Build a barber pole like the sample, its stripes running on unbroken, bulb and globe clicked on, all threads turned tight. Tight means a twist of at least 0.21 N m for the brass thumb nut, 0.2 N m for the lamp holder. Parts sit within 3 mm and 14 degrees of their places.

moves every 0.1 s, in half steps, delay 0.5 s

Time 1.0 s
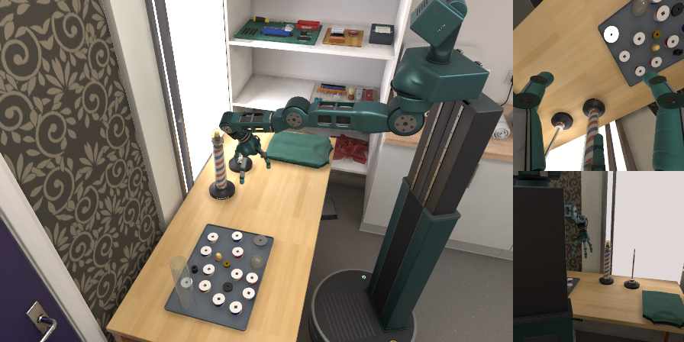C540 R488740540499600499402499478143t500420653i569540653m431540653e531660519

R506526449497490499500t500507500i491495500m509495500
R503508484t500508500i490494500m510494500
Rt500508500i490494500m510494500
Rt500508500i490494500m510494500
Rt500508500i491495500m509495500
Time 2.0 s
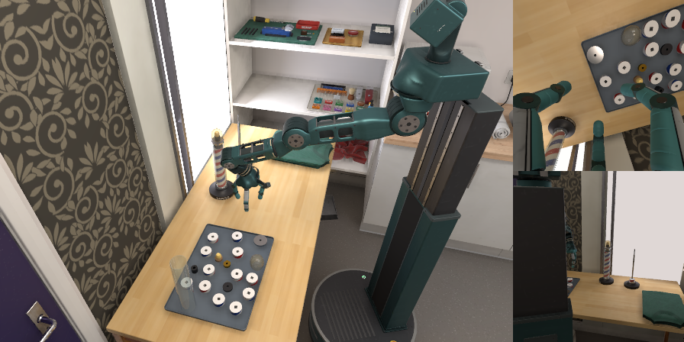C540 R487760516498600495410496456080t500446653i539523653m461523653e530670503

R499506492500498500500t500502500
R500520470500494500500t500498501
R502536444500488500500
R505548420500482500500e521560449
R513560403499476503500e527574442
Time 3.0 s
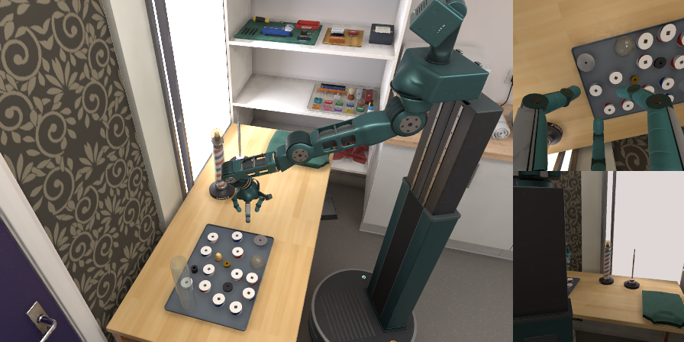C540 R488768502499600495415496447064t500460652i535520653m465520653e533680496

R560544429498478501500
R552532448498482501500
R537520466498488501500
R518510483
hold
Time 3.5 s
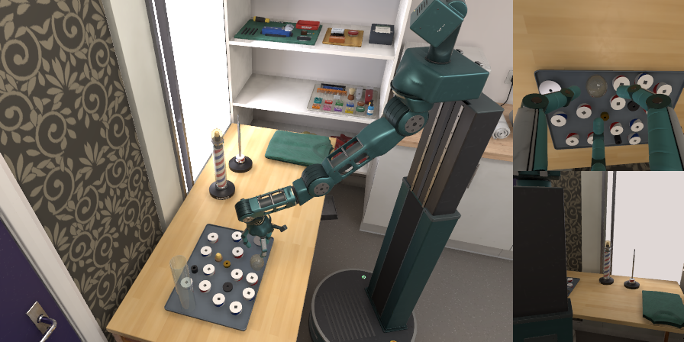C540 R501785473499600492432493427064t500460652i535520653m465520653e548702480

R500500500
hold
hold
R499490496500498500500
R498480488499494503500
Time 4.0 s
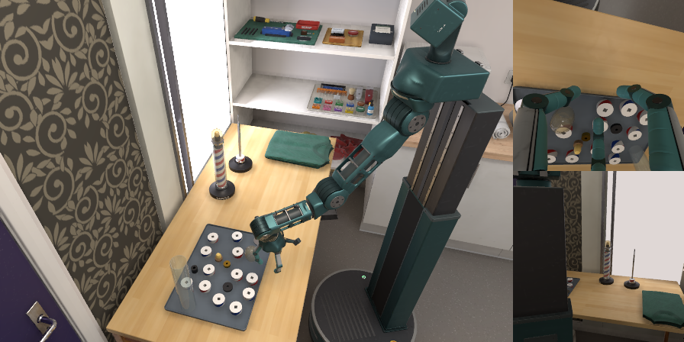C540 R510791463499600491441492420064t500460652i535520653m465520653e560712475

R498474463498486505500
R498472437499478509500
R497470417498474511500
R498472408496474512500
R501478409496474514500
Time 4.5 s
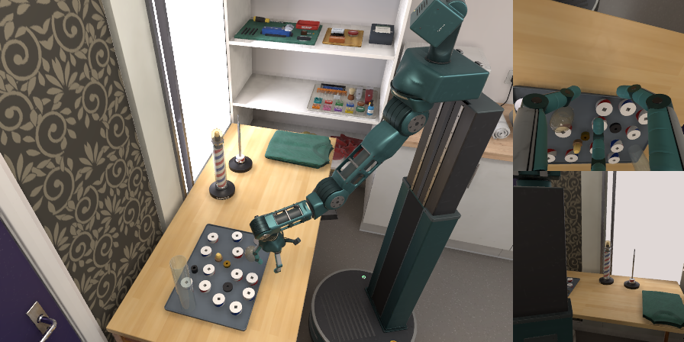C540 R510790463499600491442492419064t500460652i535520653m465520653e560713475

R505486420496476512500
R503502446496482508500
R501512472498490505500
R499512492
hold
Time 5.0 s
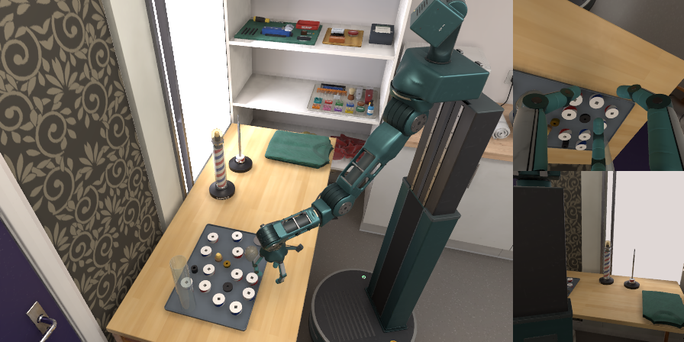C540 R509783444492599488461485409064t500460652i535520653m465520653e564713468

R500500500
hold
B501500499
B507500490
B518500474
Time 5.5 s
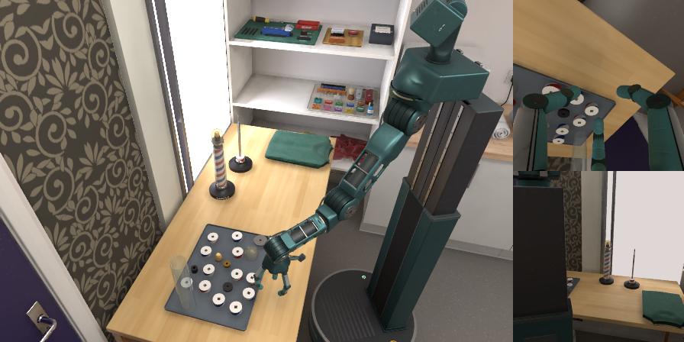C540 R510784433488598485472482406064t500460652i535520653m465520653e566712462

R494502502 B530499456
R491504504 B540498442
B545497434
B545497434
B541498441
R505496501 B533498454
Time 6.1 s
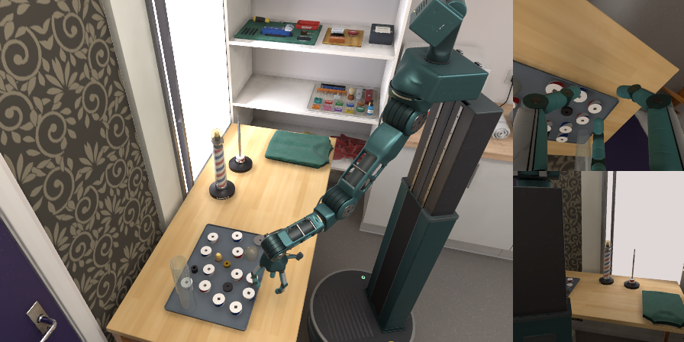C540 R506783437487598485469482407064t500460652i535520653m465520653e562712464

B522499469
B510500487
R505498494
hold
hold
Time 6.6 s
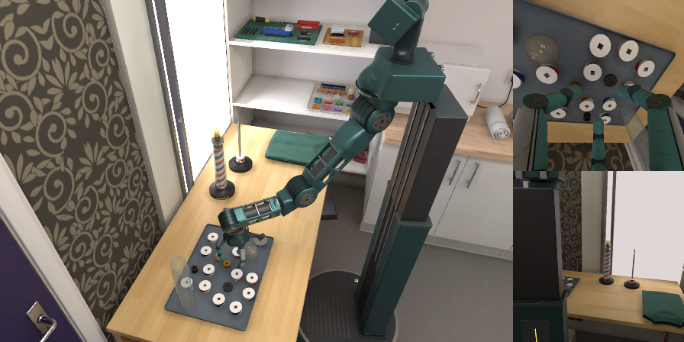C540 R472784466485598488449482416064t500460652i535520653m465520653e534712479

hold
hold
B501500499
B510500495
B523500488
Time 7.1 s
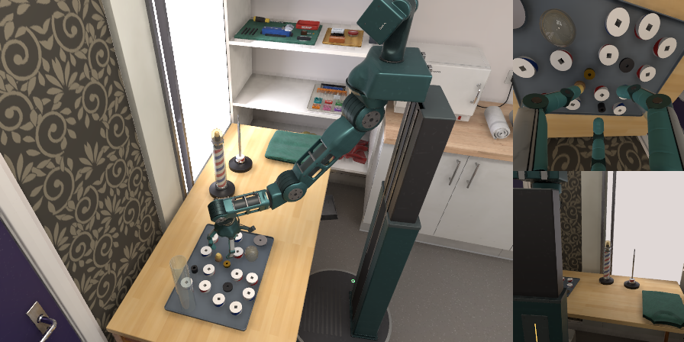C540 R465784474484598489444482419064t500460652i535520653m465520653e527712484

B533499483
B532500483
B520500491
hold
B500500499
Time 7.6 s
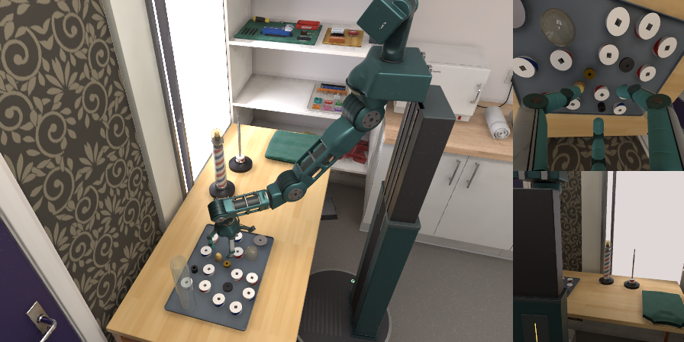C540 R464783475484598489444482419064t500460652i535520653m465520653e526712484

B500500499
B502500499
B504500498
B506500498
B506500497
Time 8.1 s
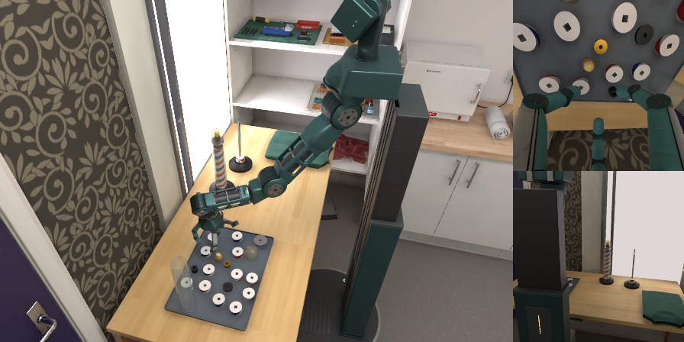C540 R449785483484598490441482422064t500460652i535520653m465520653e513712490

B506500497
B507500496
B508500496
B509500495
B509500495
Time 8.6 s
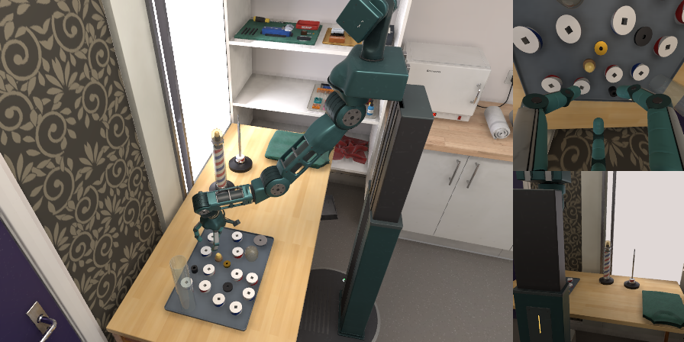C540 R449784484483598490440482422064t500460652i535520653m465520653e512712490

B510500495
B510500495
B510500495
B510500494
B511500494
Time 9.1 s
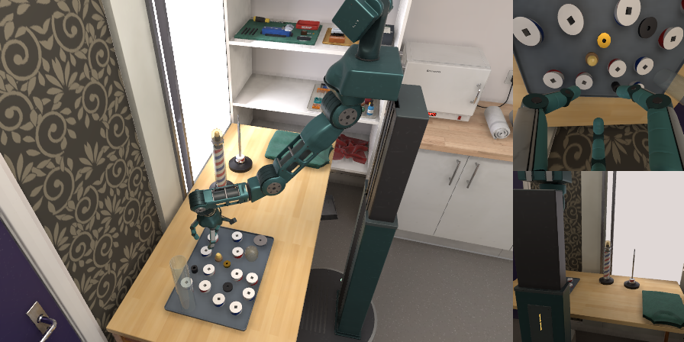C540 R446783486483598490439482423064t500460652i535520653m465520653e508712492

B512500494
B511500495
B511500495
B511500495
B511500494
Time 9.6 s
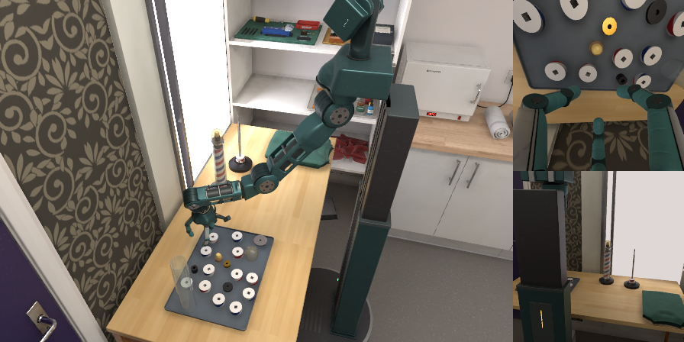C540 R441784490483598491438482424064t500460652i535520653m465520653e503712495

B510500494
B510500495
B509500496
B509500496
B508500496
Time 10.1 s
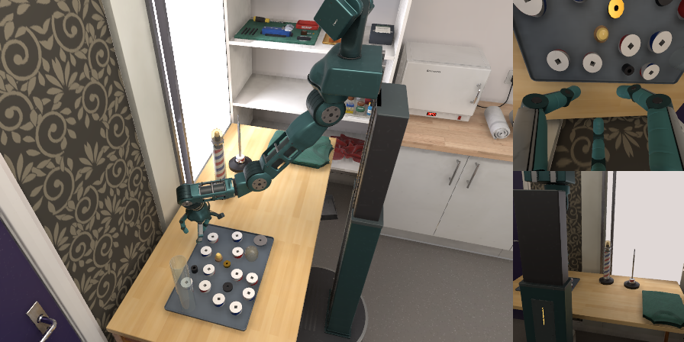C540 R434784494483598491436482425064t500460652i535520653m465520653e497712498

B508500496
B507500496
B506500497
B505500497
B504500498
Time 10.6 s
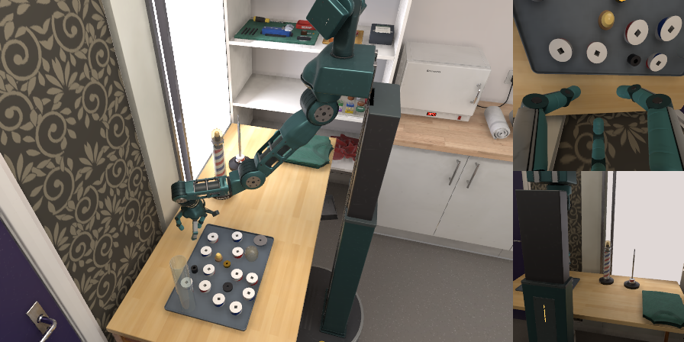C540 R429784498483598491435482426064t500460652i535520653m465520653e492712501

B503500498
B502500499
hold
hold
hold
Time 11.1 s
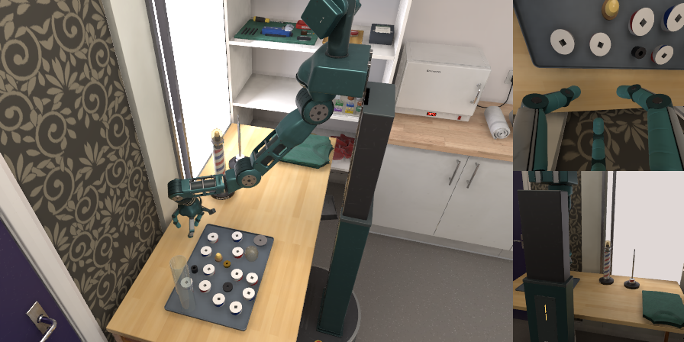C540 R426784501483598491434482427064t500460652i535520653m465520653e488712502

hold
hold
hold
hold
hold
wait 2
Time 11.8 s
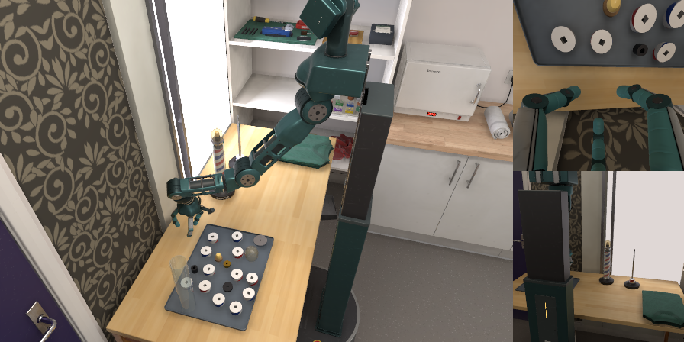C540 R425784502482598491434482427064t500460652i535520653m465520653e487712503

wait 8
E503499
E520493
E550482
E584469
E612459
E625455
E621456
E600464
E565476
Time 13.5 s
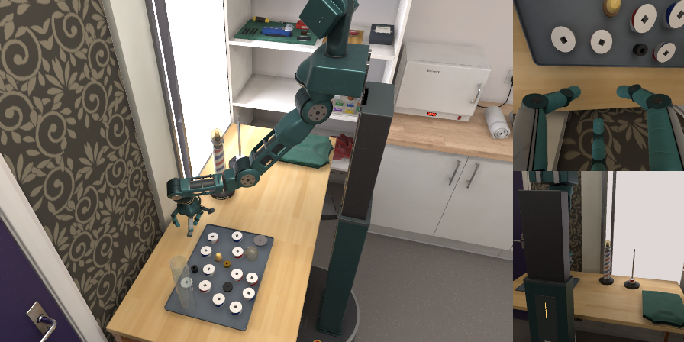C540 R425784502482598491434482427064t500460652i535520653m465520653e487712503

hold
hold
hold
hold
hold
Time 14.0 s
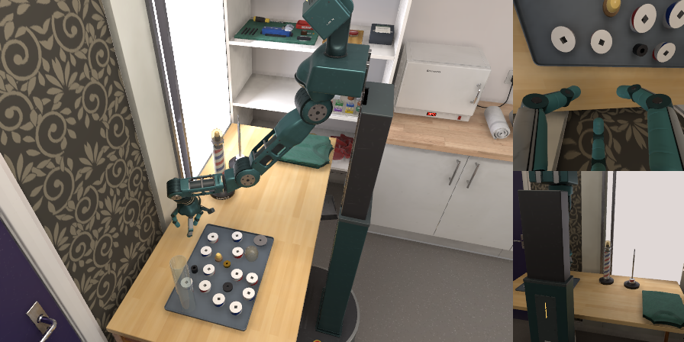C540 R425784502482598491434482427064t500460652i535520653m465520653e487712503

hold
R504492494500496500500
R510484484502490500500
R522488464504480498500
R534498448506470496500
R540506436506464496500
R544510430506462496500
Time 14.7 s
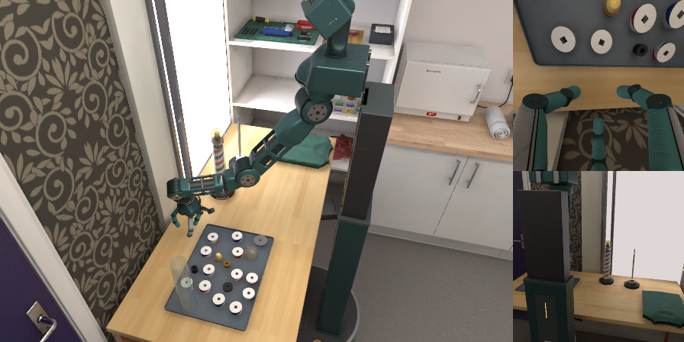C540 R425784502482598491434482427064t500460652i535520653m465520653e487712503

R546510428506462496500
R548510428506460496500
R548512428504460496500
R547512426504462498500
R548512426504462496500
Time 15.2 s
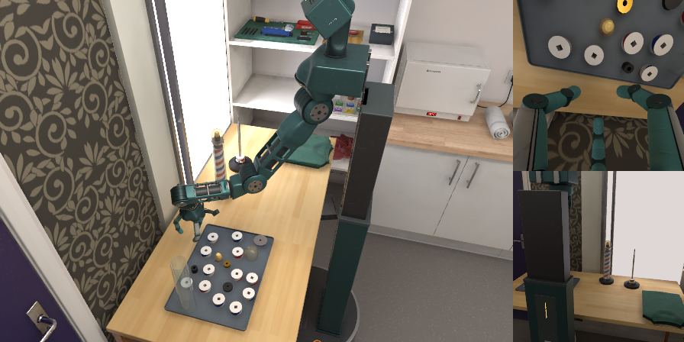C540 R431782491486599492450486415064t500460652i535520653m465520653e494716498

R546512426504460496500
R544512426504462496500
R544512426506462496500
R542512426506460498500
R540512428504462498500
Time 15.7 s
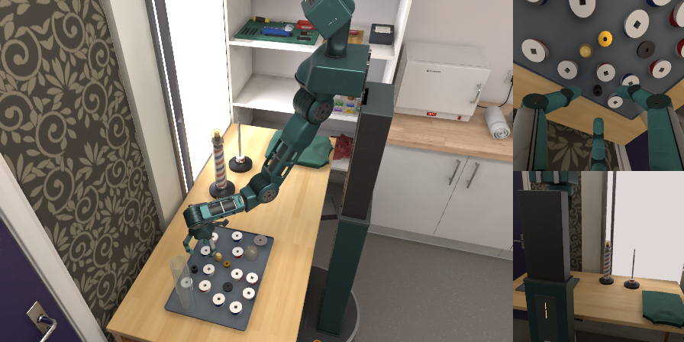C540 R444785472492599493483492402064t500460652i535520653m465520653e504720490

R534510430504462496500
R530508434504464496500
R522510446502470498500
R516512460502478500500
R510514476500486500500
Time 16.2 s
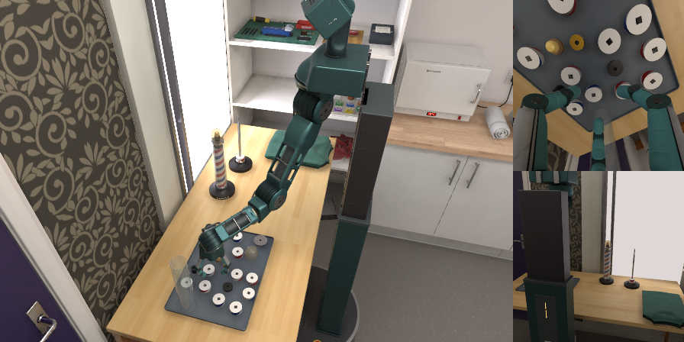C540 R456788452497600497519497402064t500460652i535520653m465520653e510720481

R504514486500492500500
R502510496
R500504498
hold
hold
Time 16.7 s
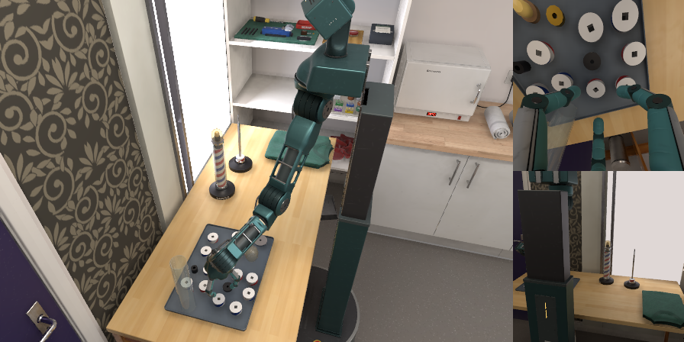C540 R464791437500600500547500412064t500460652i535520653m465520653e512717471

hold
R500510502e500512502
R500526502e500528502
R500542500e498538500
R500546498e498540498
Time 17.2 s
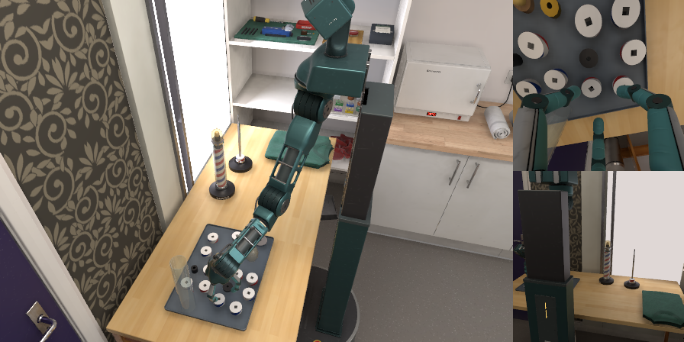C540 R464793435500600500550500413064t500460652i535520653m465520653e512715470

R500542498e500542500
R500530500e502540504
hold
hold
hold
hold
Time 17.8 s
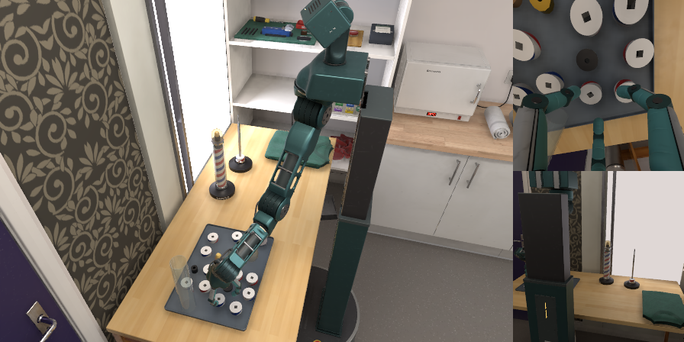C540 R465801435500600500550500413064t500460652i535520653m465520653e511722469

hold
hold
hold
hold
hold
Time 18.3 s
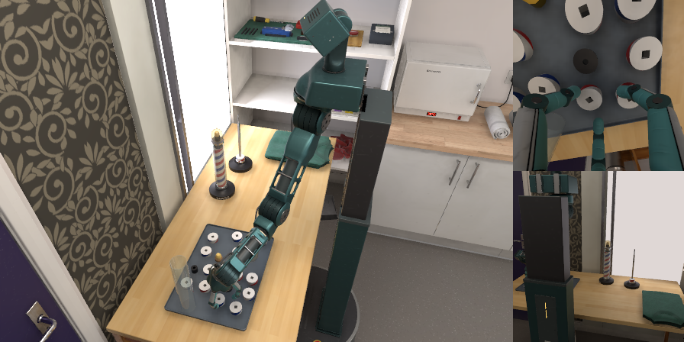C540 R465805435500600500550500413064t500460652i535520653m465520653e512727470

hold
R500508504
R500518506500500498500
R500524506
R500524502
R502522500
R500514500t500503500i497498500m503498500
R500506500t500505500i495497500m505497500
Rt500505500
Rt500510498i487493496m513493496
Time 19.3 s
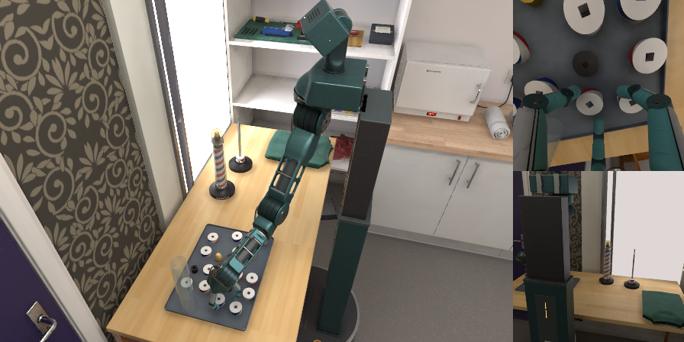C540 R464808436501600500550500413064t500460652i535520653m465520653e511726469

Rt500501500i499499500m501499500
R500500500500498500500t500503499i496498499m505497499
Rt500507498i495497498m508495497
Rt500505499i496498499m507496498
R500498500i499500500m504497499
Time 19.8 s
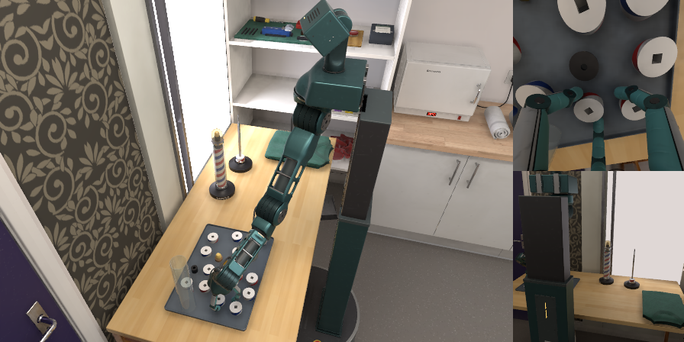C540 R465811436501600500550500413055t500465652i531518653m469518653e509725468

R500488500t500503500i503502502m503498500e502492502
R500474500m502498499e502476502
R500460500t500502500i503502501m502498500e502466502
R500454502e504464504
R500458502i502501500m502499499e502460502
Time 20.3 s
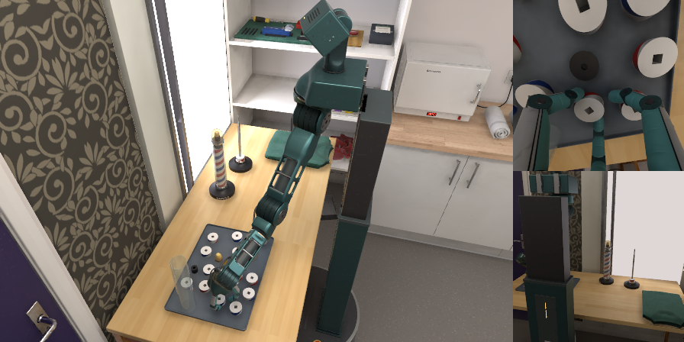C540 R465811436501600500550500414045t500466652i522513650m472516652e510725468

R500472500e498460496
Rt500501499m502499499e496476496
hold
Rm501499500
Rm501499500
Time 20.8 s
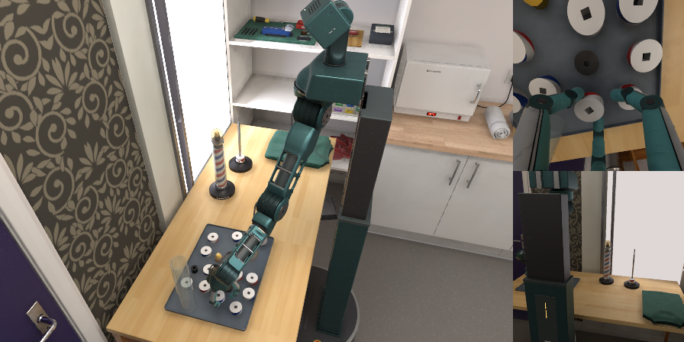C540 R465804436501600500550500414049t500466653i526515652m470517653e510719469

Rm501499500
R500496504i501500500
R496490508500502500500m502498500
R488482524502506502500
R476472554504512502500
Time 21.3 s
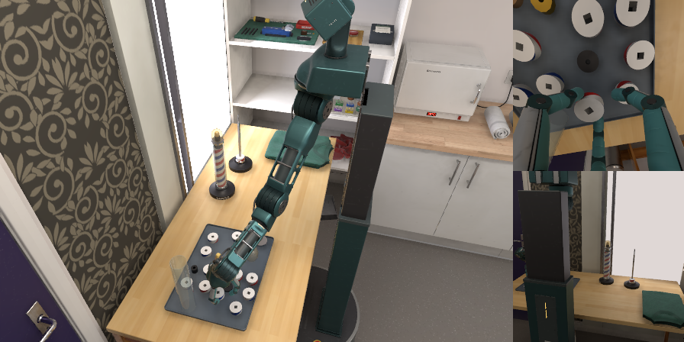C540 R464800436501600500550500414050t500465652i527516652m470517652e510714468

R465466582504516500500
R459462596504520500500
R457462598504520500500
R457458598504518500500
R457456596504516500500
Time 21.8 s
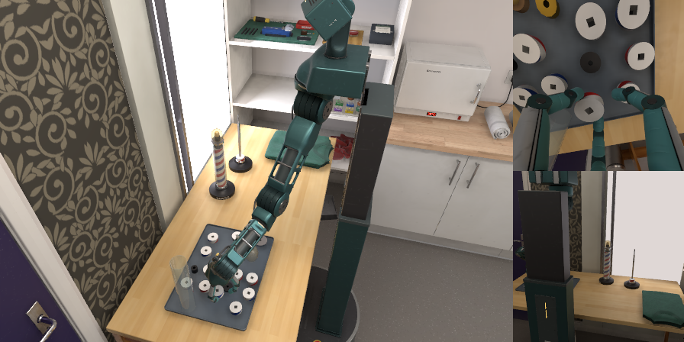C540 R463798438500600500549500413051t500466652i528516652m470517653e510716470

R459452594504516500500
R461450594502516500500
R463448594502514500500
R463446594502512498500
R465444592502510498500
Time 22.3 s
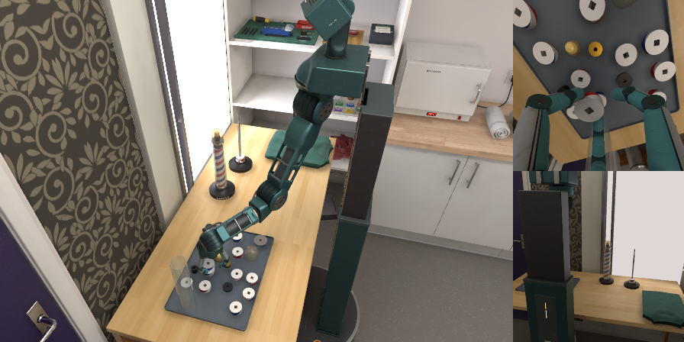C540 R453788462500600504534503406051t500466652i528516652m470517653e510722484

R467444592500510500500
R473444594500510500500
R477442594500508500500
R479438596500508500500
R481438596500508498500
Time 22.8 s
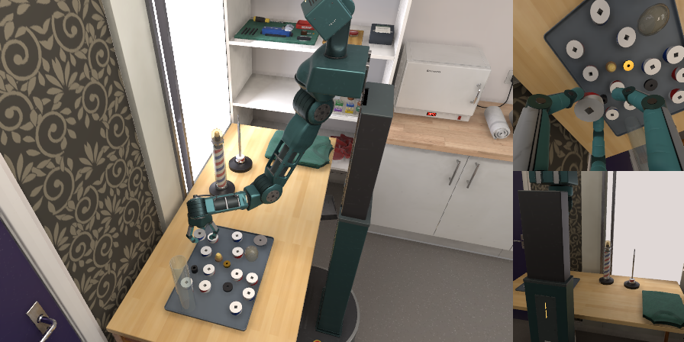C540 R443775487502600505521504402051t500466652i528516652m470517653e506723494

R485438594500506498500
R489438594500506500500
R491436594
R495436592500504500500
R499434592
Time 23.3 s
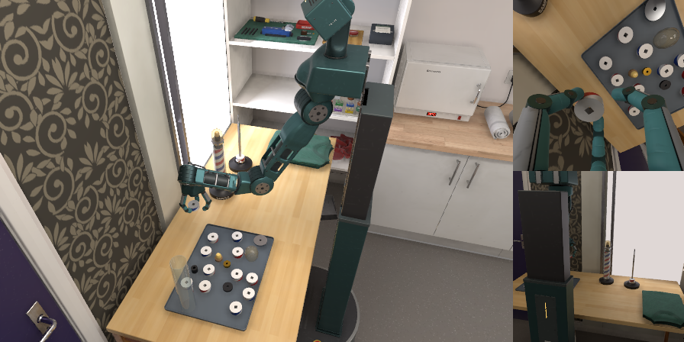C540 R436759512502600504512503401051t500466652i528516652m470517653e499721503

R501434594500502500500
R505436594498502500500
R509438594
R513442594
R517444596
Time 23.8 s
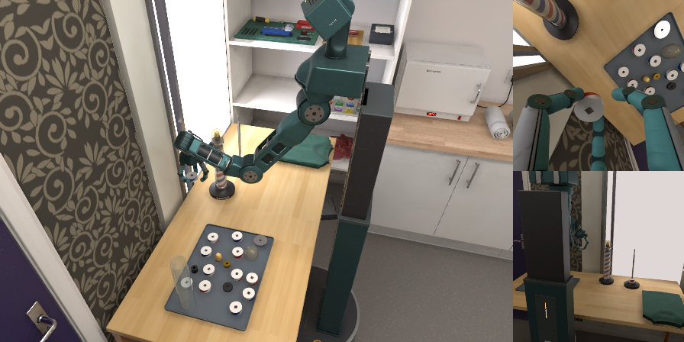C540 R433742537503600502508502400051t500466652i528516652m470517653e491716515

R523448598
R527452600502498500500
R531458600
R535466600
R541474602502500500500
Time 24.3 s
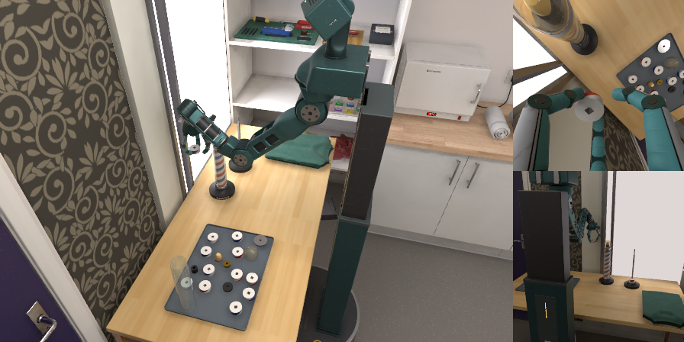C540 R435726563503600501506501400051t500466652i528516652m470517653e484708529

R545482602
R549492600502502500500
R553502598502504500500
R557510596502504500500
R559518592500504502500
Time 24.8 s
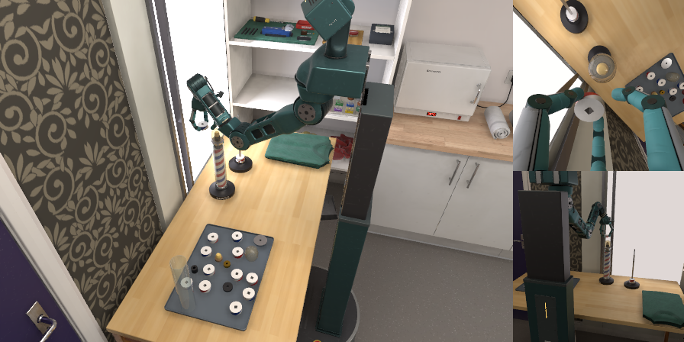C540 R442714589504600501507501400051t500466652i528516652m470517653e484700546

R563526588500504502500
R567534582500506504500
R568540574500508504500
R560544562498506504500
R542538542500504504500
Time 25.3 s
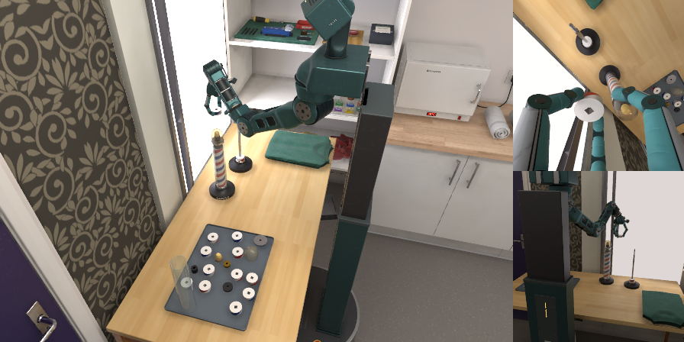C540 R456712616504600502505502400051t500466652i528516652m470517653e492696561

R528530524
R516526512500502502500
R506520506
R502510502
hold
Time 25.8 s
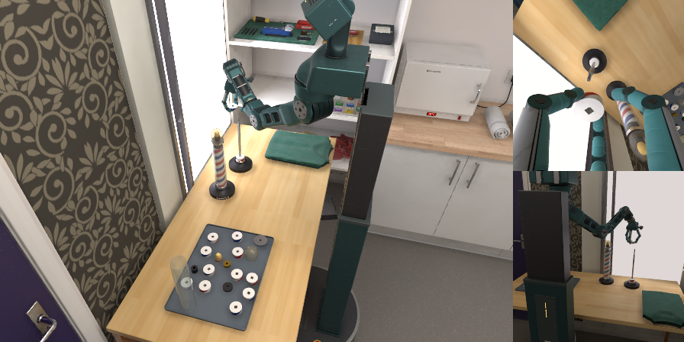C540 R473722637501600500500500400051t500466652i528516652m470517653e504696571

hold
hold
hold
hold
hold
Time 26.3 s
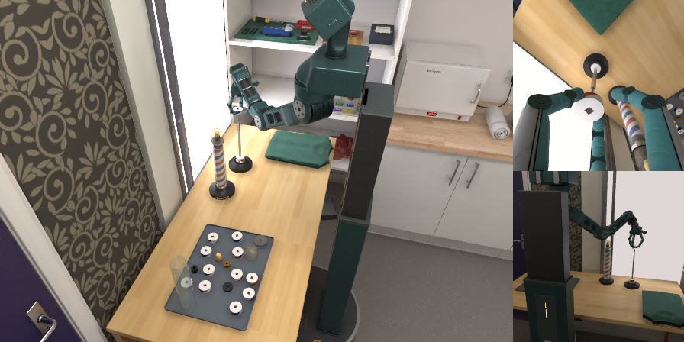C540 R477728641499600500499500400051t500466652i528516652m470517653e508697571

R500504498498504498500
R498510498498506498500
R498518498498504500500
R500524498
R500534498
R500542500
R500548500
R500548500
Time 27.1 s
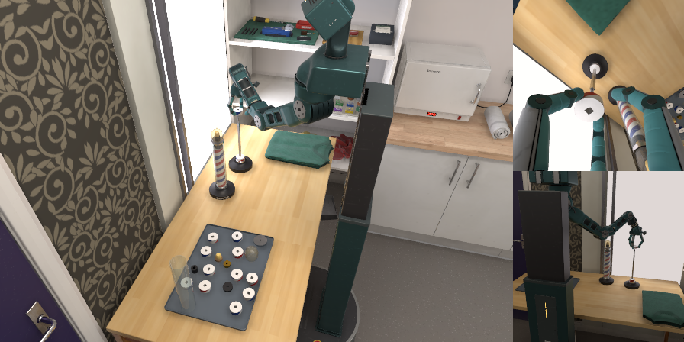C540 R477729641500600499496499400051t500466652i528516652m470517653e507697571

R500544500
R500536500
R502528498504500506500
R502522498510500514500
R504524498516500522500
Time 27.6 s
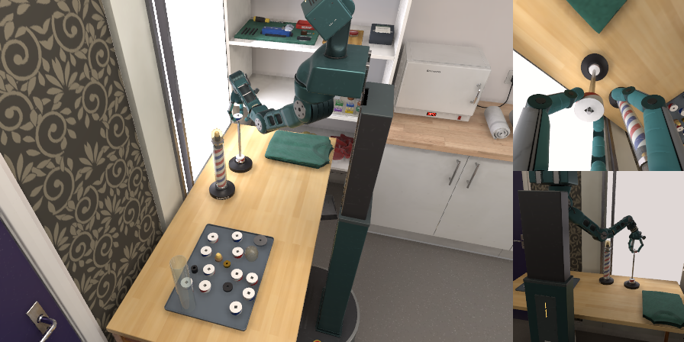C540 R477739640500600498496498400051t500466652i528516652m470517653e508700570

R506526496518500528500
R504526496520500532500
R504526498520500532500
R502524498518500528500
R502524498516500524500
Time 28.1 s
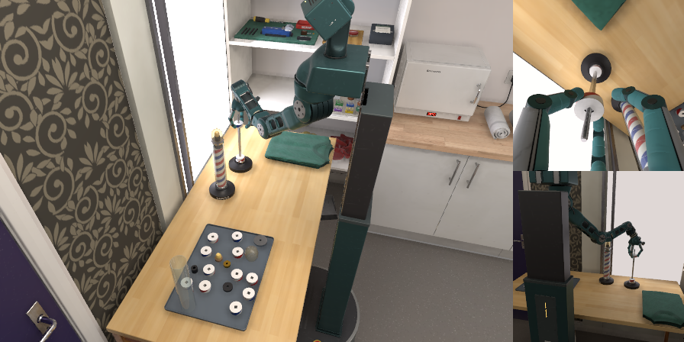C540 R477748640496600502496501400051t500466652i528516652m470517653e511705566

R502538498510500514500
R500556500504500506500
R500578500
R500592500
R500598500
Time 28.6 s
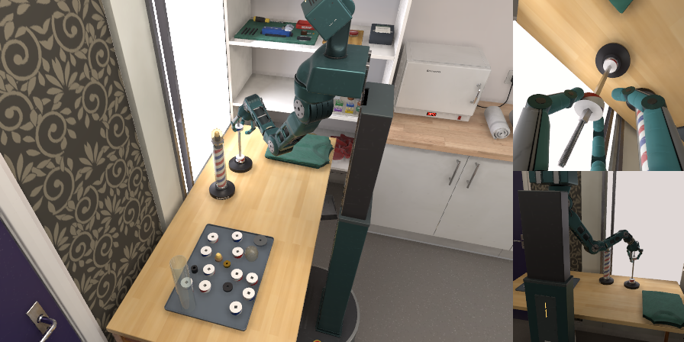C540 R477754640469593518493517402051t500466652i528516652m470517653e522719555

R500598500
R502594500
R502586500
R500568502
R500548500
